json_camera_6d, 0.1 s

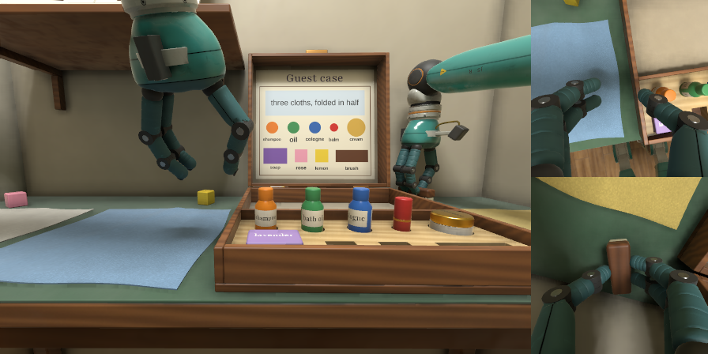R 347 21 498, 0 99 14, -93 5 -36, 21, tips 0 -18 145, 12 19 147, -12 20 146. L -73 -17 267, 10 84 54, 98 2 -21, 43, tips 0 31 145, 12 -30 146, -12 -30 146. Base. Head 0 7. Camera 119, 0 -99 -12
{"right": {"position": [0.347, 0.021, 0.498], "rotation": [0.362, 0.132, -0.923, -0.932, 0.052, -0.358], "gripper": 0.021, "thumb": [0.000, -0.018, 0.145], "index": [0.012, 0.019, 0.147], "middle": [-0.012, 0.020, 0.146]}, "left": {"position": [-0.073, -0.017, 0.267], "rotation": [0.188, -0.545, 0.817, 0.977, 0.021, -0.211], "gripper": 0.043, "thumb": [0.000, 0.031, 0.145], "index": [0.012, -0.030, 0.146], "middle": [-0.012, -0.030, 0.146]}, "base": [0.000, 0.000, 0.000], "head": [-0.001, 0.119]}

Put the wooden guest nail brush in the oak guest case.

{"right": {"position": [0.347, 0.017, 0.497], "rotation": [0.362, 0.132, -0.923, -0.932, 0.053, -0.358], "gripper": 0.006, "thumb": [0.000, -0.006, 0.140], "index": [0.012, 0.008, 0.143], "middle": [-0.012, 0.010, 0.144]}, "left": {"position": [-0.073, -0.017, 0.267], "rotation": [0.187, -0.545, 0.817, 0.977, 0.021, -0.210], "gripper": 0.044, "thumb": [0.000, 0.031, 0.145], "index": [0.012, -0.030, 0.146], "middle": [-0.012, -0.030, 0.147]}, "base": [0.000, 0.000, 0.000], "head": [-0.002, 0.120]}
